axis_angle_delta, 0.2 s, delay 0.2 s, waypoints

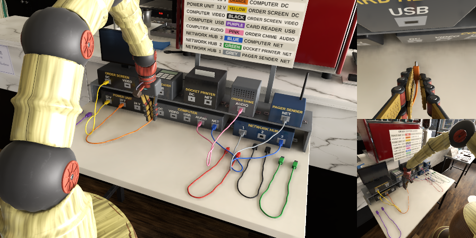R 623 401 56, 17 7 -98, 37 -93 0, 11. Base. Camera -83 -434 682, 62 60 -51, 71 -70 3

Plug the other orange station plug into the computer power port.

position: 3.2 1.2 -1.2; rotation: -0.07 -0.01 1.00 2.0; gripper: 0.0
base: 0.0 0.0 0.0
